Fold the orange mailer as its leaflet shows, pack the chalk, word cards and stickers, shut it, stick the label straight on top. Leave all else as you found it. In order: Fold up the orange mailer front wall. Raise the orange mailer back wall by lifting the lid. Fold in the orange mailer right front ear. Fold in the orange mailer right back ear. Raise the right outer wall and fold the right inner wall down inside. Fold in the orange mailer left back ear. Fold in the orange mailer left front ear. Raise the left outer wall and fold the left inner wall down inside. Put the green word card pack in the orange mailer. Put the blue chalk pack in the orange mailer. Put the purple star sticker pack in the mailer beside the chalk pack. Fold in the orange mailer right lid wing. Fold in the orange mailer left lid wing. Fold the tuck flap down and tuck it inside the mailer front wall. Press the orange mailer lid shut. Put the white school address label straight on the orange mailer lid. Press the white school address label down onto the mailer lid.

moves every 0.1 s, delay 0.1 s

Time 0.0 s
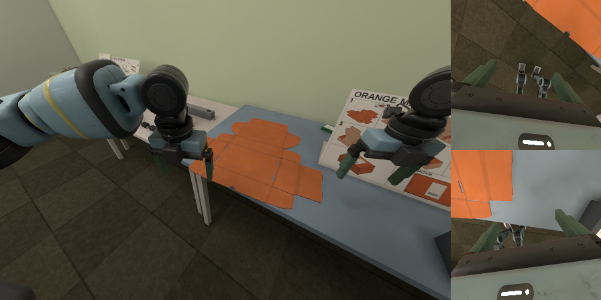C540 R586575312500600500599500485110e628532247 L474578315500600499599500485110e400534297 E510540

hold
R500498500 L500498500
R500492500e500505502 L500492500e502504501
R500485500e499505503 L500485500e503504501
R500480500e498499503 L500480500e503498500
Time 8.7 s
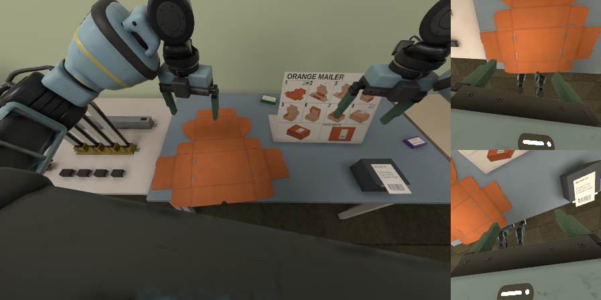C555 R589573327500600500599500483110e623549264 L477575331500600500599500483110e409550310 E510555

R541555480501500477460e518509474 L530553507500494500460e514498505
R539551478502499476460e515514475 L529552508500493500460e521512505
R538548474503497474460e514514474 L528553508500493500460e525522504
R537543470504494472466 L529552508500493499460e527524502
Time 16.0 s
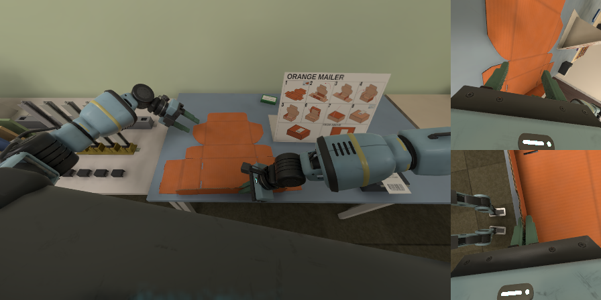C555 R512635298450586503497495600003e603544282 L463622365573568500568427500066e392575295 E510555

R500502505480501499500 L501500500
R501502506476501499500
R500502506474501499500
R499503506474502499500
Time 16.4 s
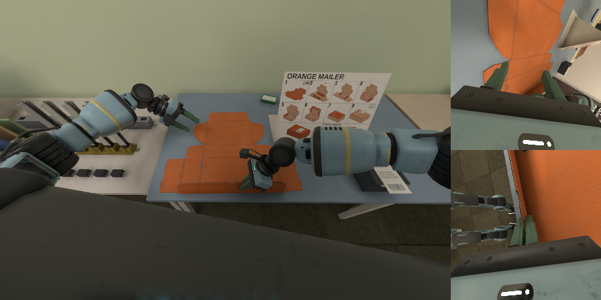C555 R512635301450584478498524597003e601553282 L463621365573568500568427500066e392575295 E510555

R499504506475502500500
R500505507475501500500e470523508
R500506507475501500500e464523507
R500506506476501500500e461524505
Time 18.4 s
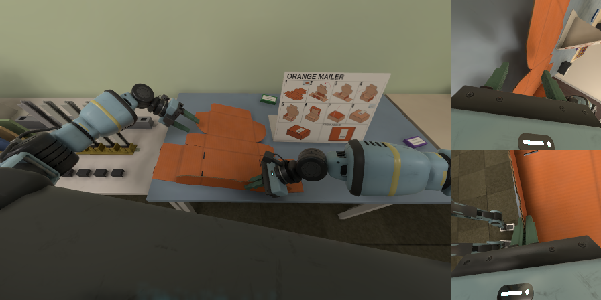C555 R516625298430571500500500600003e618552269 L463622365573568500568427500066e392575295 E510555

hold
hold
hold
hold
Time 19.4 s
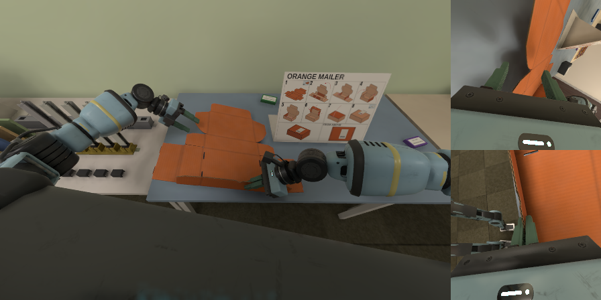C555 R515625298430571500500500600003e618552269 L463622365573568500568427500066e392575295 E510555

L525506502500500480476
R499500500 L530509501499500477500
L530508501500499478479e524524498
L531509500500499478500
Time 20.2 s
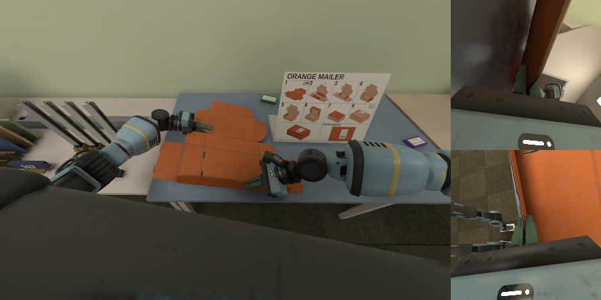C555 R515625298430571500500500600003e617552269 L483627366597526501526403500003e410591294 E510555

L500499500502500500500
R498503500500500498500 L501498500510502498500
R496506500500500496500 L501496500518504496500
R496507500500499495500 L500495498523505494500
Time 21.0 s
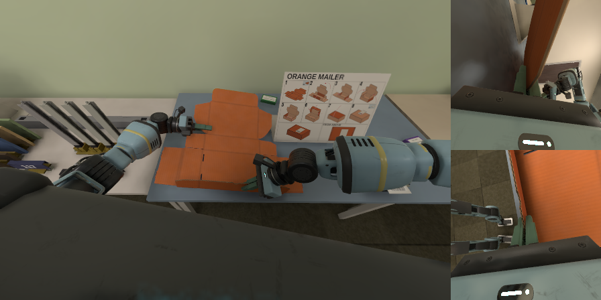C555 R513630298438578501500499600003e612549275 L483625364599515501514411456002e411594292 E510555

R496508502504500494500e490503507 L497502492524502493500e500507494
R496508502505500494500 L497503491525502493500
R496507502506501494500 L497503489524502494500
R496506503507501495500 L497501487524501495500
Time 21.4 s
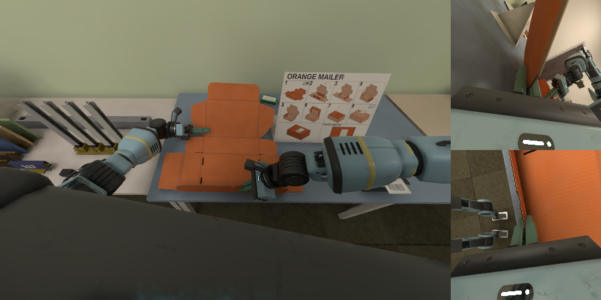C555 R512634298447584506500493600003e607549278 L482625361600504501504430428003e412597289 E510555

R497504504509500497500 L498499485525501497500
R498501504510500499500 L500495484525501499500
R499501503510501499500e503512496 L501492482525501499500
R499501503510501499500 L501492480525500499500
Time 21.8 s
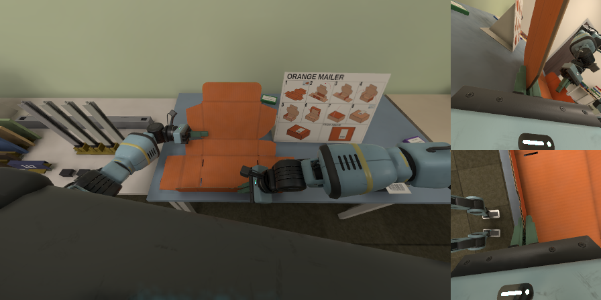C555 R511635298449585515500483598003e606552278 L480623356600501501501460408003e409601284 E510555

R499501503509501499540 L501493481523500499500e485507483
R499501503506501499540 L501496488514500499500e491503490
R500501502503500499539 Le498501497
L500500500501500500500
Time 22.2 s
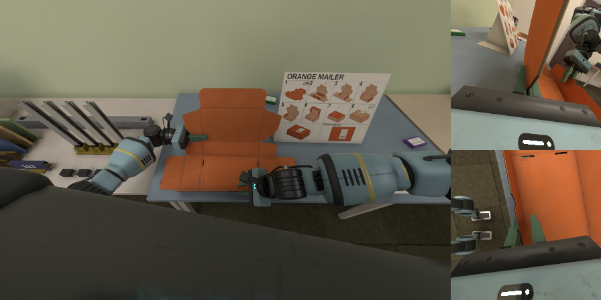C555 R511636299450583524501473596027e608557277 L481621350600500500500485401002e404604278 E510555

R501500500500500500500 L500500500
hold
R500500500
hold
hold
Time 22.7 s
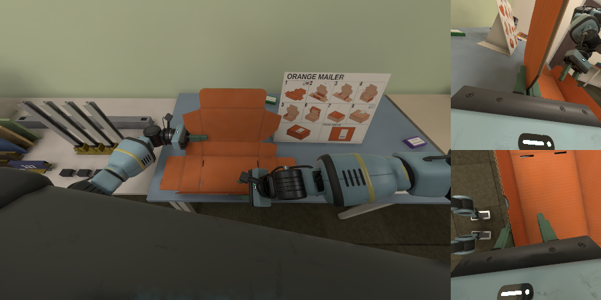C555 R511636299450583524500472596044e608557276 L481621350600500500500485401002e404604277 E510555

Re502506497
Re506516492
R500500499e508524487
Re507526485
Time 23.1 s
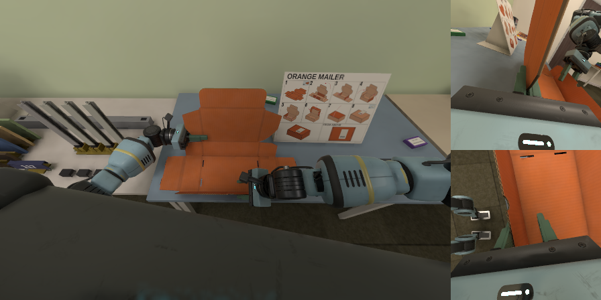C555 R511635299450583524500472596044e609560275 L481621350600500500500485401002e404604277 E510555

Re505525485
R501501500e504526484
Re503527484
Re501526484
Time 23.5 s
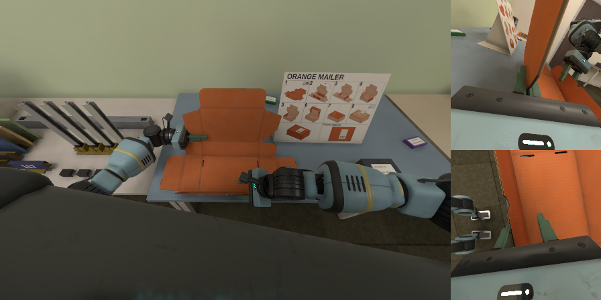C555 R511636299450583524500473596044e612571268 L481621350600500500500485401002e404604277 E510555

Re500519488
R500500500
hold
hold
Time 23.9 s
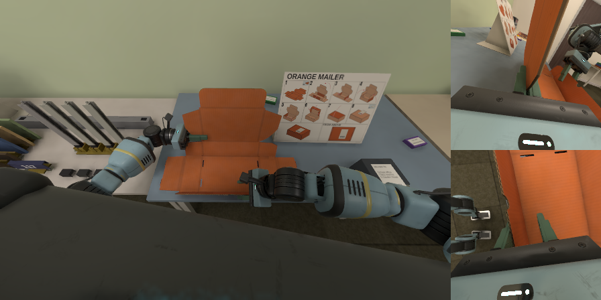C555 R511636299450583524500472596044e612578264 L481621350600500500500485401002e404604277 E510555

R521500500503499501500
R543500500506499503500
R553501500507499504500
R552500499507498504500
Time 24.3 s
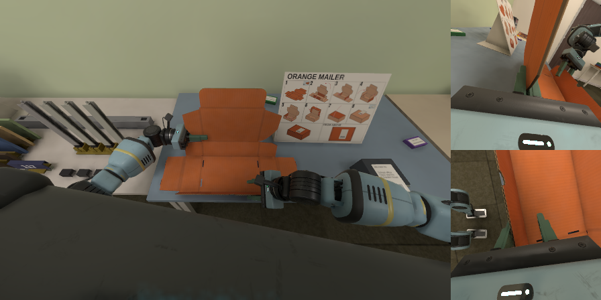C555 R522636299447580528500467594044e619576257 L481621350600500500500485401002e404604277 E510555

R552500500507498504500
R549499503506499504500
R535494516500500503500
R517489529494500502500
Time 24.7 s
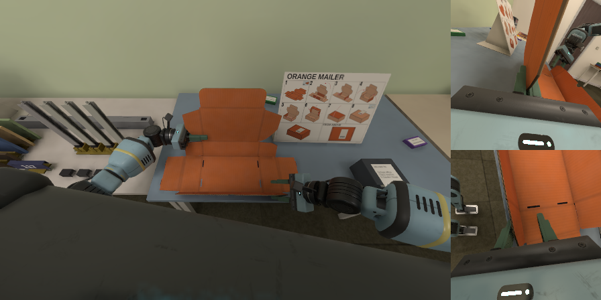C555 R544636300442574534501459591044e633567240 L481621350600500500500485401002e404604277 E510555

R498487533491499501500e490486531
R485489528490499500500e485492535
R477492520490500500500e481498534
R472495514490501500500e480501531
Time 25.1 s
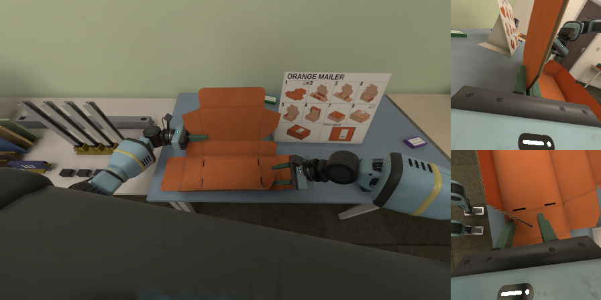C555 R542631312441578523500471596044e630561250 L481621350600500501501485401003e404604277 E510555

R469499507490501500500e478503529
R472503502490500501500e480505524
R497504503489500503500
R527504508490500505500
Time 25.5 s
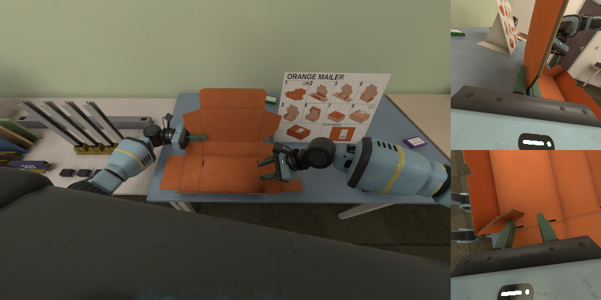C555 R531631315441580511500487599044e621562262 L481621350600500500500485401002e404604277 E510555

R541504513491500506500
R541505516493499505500
R538506520495499504500
R535507524498500504500
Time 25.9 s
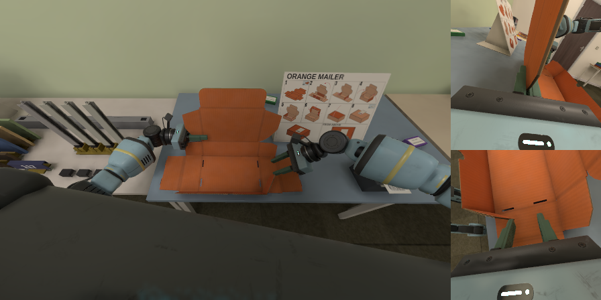C555 R547633322435576501500499600044e622565260 L481620350600500500500485401002e404604277 E510555

R534507527500500504500
R532508528500500504500e487507512
R518510534
R502513539
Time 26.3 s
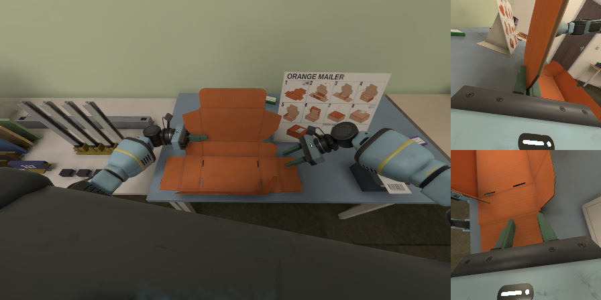C555 R561636334430572500500501600044e619569262 L481620350600500500500485401002e404604277 E510555

R481511529
R461505511
R462496488e506496497
R478488468e528489481
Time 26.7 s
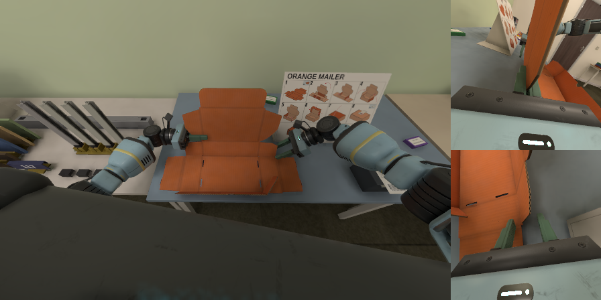C555 R550639342430572500500501600044e606573272 L481620350600500500500485401002e404604277 E510555

R489486461e533488475
R486488466e523491481
R479491475e512494491
R473494483e503496499
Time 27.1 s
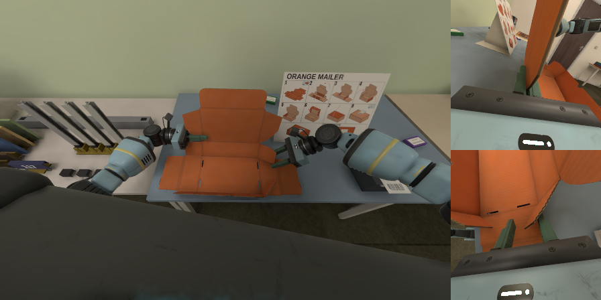C555 R543634328431572501501500600044e617569264 L481621350600501499499485401003e404604278 E510555

R470497490e496499505
R469498498e489501511
R484501501e492502507
R515500501500500501500e506500493
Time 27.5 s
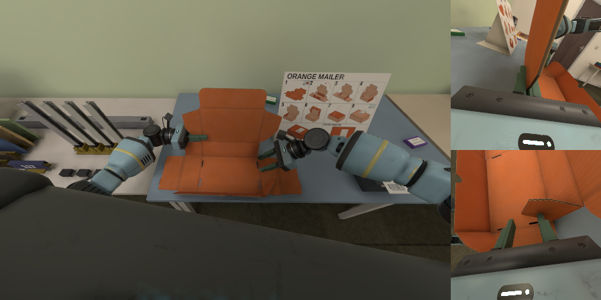C555 R531632324431572500500500600044e616568266 L481620350600500500500485401003e404604277 E510555

R541500498500500501476e517498482
R551500496e520497478
R550501492500500499500e519496478
R548504488500500496500e519493478
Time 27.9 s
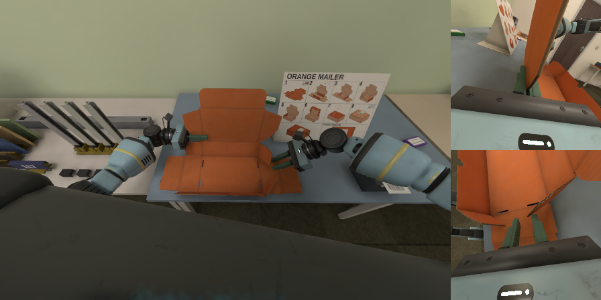C555 R548633324430572500501500600020e621567261 L481621350600500500500485401003e404604278 E510555

R548505485500500494500e518491479
R548506483500500493500e518490477
R547506482500500493500e516490478
R547506482499500492500
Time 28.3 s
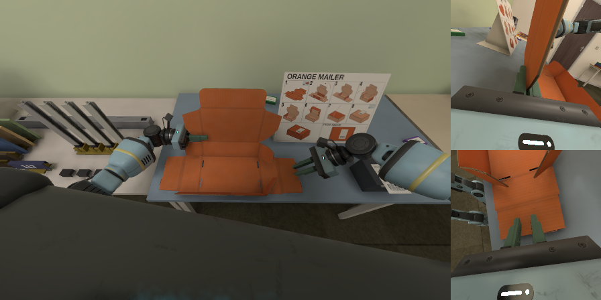C555 R568635317437578501501500600020e629564251 L481621350600500500500485401003e404604277 E510555

R538504486499499493500 L499498502499500498500
R519503493 L495495507493501494500
R504501499 L492491511488501491500
L491489512487501490500
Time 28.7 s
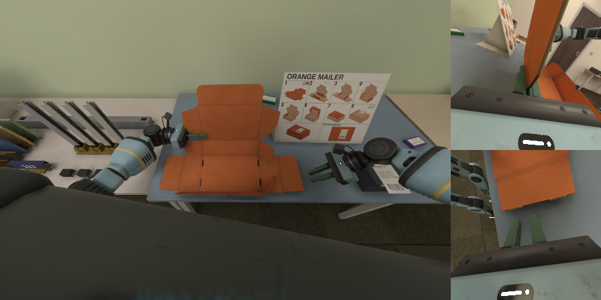C555 R581636313443582500500500600020e633561244 L479619352600495500499478403003e405604279 E510555

L494491509490501492500
L497495505495501495500
L499498502499500498500
R500500500
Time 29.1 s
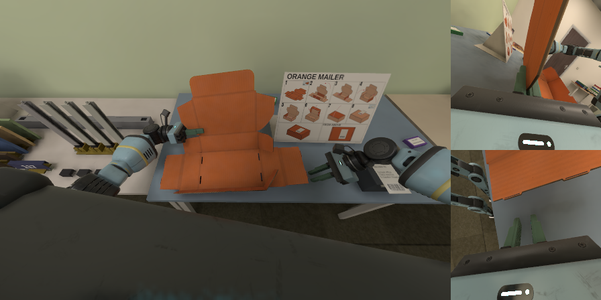C555 R581636313443582500500500600020e633561244 L477616355599487500495466406003e408603282 E510555

hold
R495500499500500502500
R483501498501501507500
R473502497501500511500 L500500499
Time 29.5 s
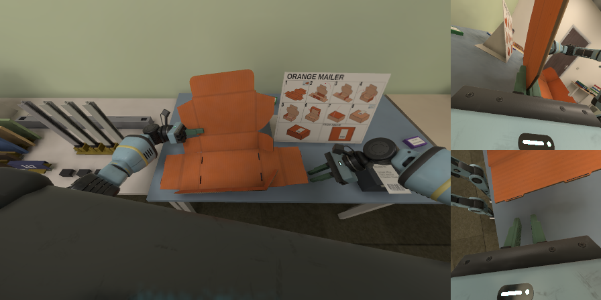C555 R579636313441581500500500600020e633561244 L477616355599487500496466406003e408603282 E510555

R470501497500500511500
R472499497502500509510 L502503500501500501500
R479495495507501504500 L505508500501500504500
R486492494510502500500e509492486 L508512500501500507500
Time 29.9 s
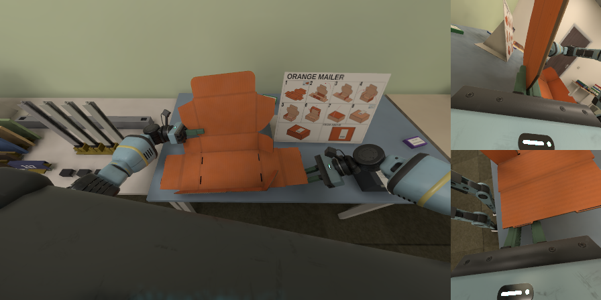C555 R567636311430571502501498600027e632566244 L478618355599489500496466406003e408603282 E510555

R487490493511503498500 L509514500500499508500
R487489492512503497516 L507512500500499507500
R487486489514504495500 L504506501501499504500
R486485487515504495521
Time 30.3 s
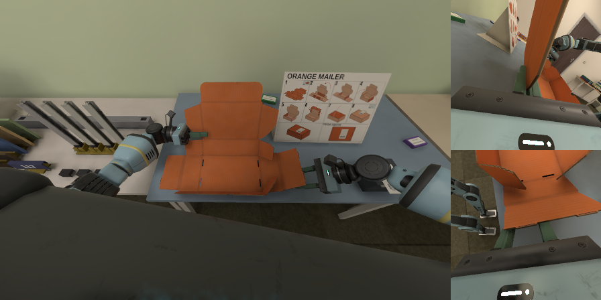C555 R562632307433572518505480598046e636562237 L481622354600499499499465406003e408602282 E510555

R484486487512504495500e507486488
R484487489510505496500e504488493
R482488490509505496516e502497494
R481491490508505496500e500508494
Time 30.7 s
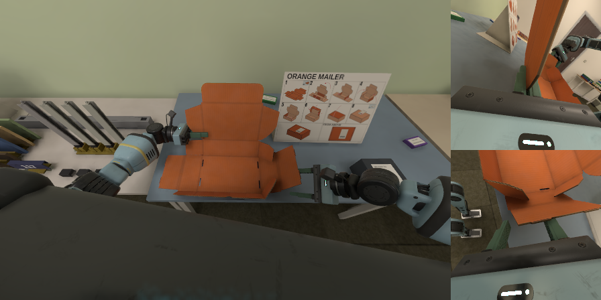C555 R555626302440572535510462592072e639557232 L481622355600499499499465406003e408602283 E510555

R479492492507505497500e498516495
R478493494508506497509e495523496
R478497497509509496500e491532499
R477499499510511495512e486539503
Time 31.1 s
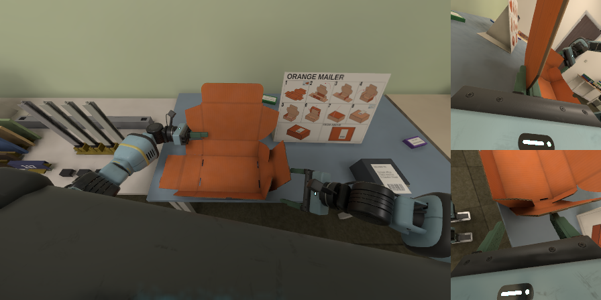C555 R546623298447570548515452586090e638563230 L481622355600500499499465406003e408602283 E510555

R474499501511513494500
R475499502510513494496 L500499499503499500500
R484499506506508496500 L500497493509499500500
R492500509503504497492 L500495487514499499500
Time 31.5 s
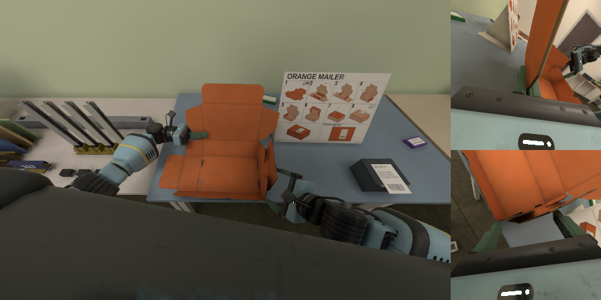C555 R536622299462565566526439575098e630581233 L480622354600501499499468405003e408602282 E510555

R495501511502503497500 L501494485517497499500
R496502511502502497496 L502496485517497499500
R496502511502502496500 L501497484517498498500e489507482
R496502511502502496496 L502498483517499499500
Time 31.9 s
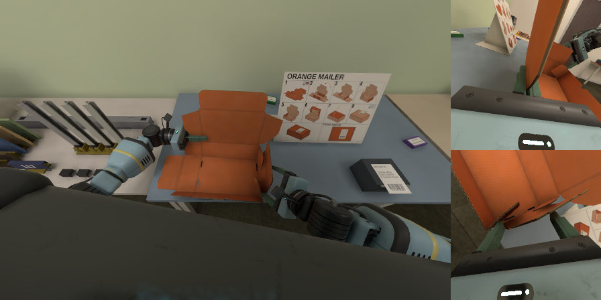C555 R534622303468564570526435572090e625586237 L480620348600501499499491400003e404604277 E510555

R496502512502502497500 L502499483517499499500
R497501511502502497500 L501500484515499500500
L501500490509499500500
R499502502501500499500
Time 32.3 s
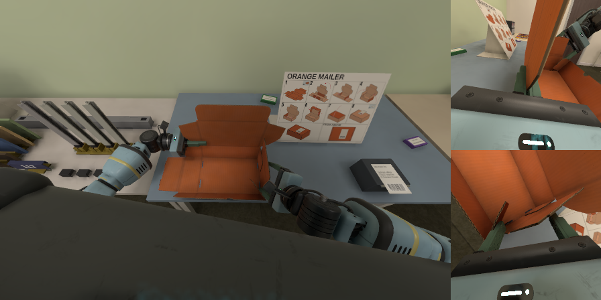C555 R533622307473564572526432569086e621589241 L480619341600500500500513401003e400607270 E510555

R500502501
hold
R501502499499498500500
R501500493496494502500
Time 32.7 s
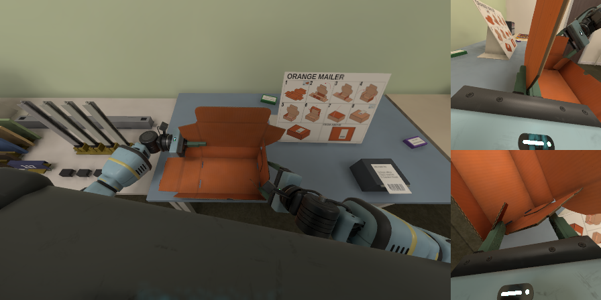C555 R533622307473563573526432569086e621589242 L480619341600500500500514401003e400607269 E510555

R502499487494490504500
R503499485494488505500
R504500486495486504503
R504502487498485503500
